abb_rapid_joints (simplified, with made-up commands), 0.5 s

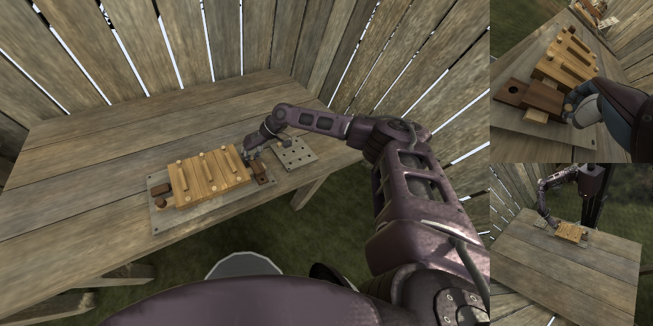R joints 79 38 -96 85 114 -54 -59, 494 -60 46, 0 0 -100, -8 100 0, 7, tips 13 29 103, 21 51 105, 4 47 103, -8 36 49, -18 34 44. Torso joints 646. Base. Camera 123 -7 537, 58 -4 -82, -7 -100 0
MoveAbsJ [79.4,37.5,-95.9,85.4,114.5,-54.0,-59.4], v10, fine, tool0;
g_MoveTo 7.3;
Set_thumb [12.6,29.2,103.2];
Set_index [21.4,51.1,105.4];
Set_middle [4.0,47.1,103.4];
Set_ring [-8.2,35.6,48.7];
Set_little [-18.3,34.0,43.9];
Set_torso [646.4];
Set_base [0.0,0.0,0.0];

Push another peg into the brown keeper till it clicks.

MoveAbsJ [79.2,37.4,-96.0,85.2,114.4,-54.0,-59.6], v10, fine, tool0;
g_MoveTo 14.5;
Set_thumb [12.7,24.9,103.4];
Set_index [21.3,56.3,105.8];
Set_middle [4.0,51.3,103.5];
Set_ring [-8.2,35.2,48.5];
Set_little [-18.4,33.8,44.3];
